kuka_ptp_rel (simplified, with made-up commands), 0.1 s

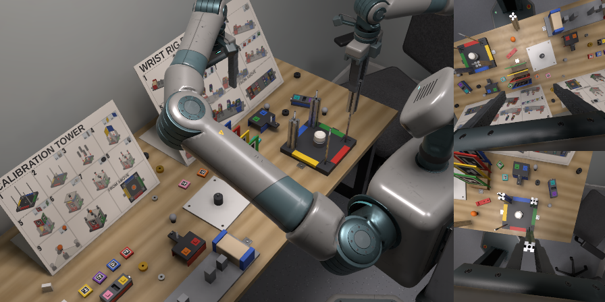R joints 120 56 -92 127 116 -98 -116, 437 -272 255, 1 0 -100, 14 -99 0, 25. L joints 118 21 -99 77 115 -97 56, 648 99 311, 0 0 -100, 0 100 0, 128. Torso joints 607. Base. Camera -248 848 1275, 53 -46 -71, -68 -73 -3

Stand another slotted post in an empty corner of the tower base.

R: PTP_REL {A1 -1.70, A2 0.52, A3 -1.20, A4 1.52, A5 -2.39, A6 1.71, A7 0.48}
R: GRIP(1.5)
